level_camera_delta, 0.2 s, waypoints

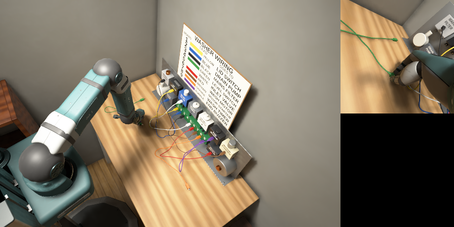R -106 1115 753, 2 100 -1, 42 0 91, 1, tips 15 36 124, 16 58 126, 7 45 63. Base. Camera 1134, 6 80 59, 100 -7 0

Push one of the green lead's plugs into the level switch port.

R500501501496485490499t500507498i501492498m500500501 B500500500
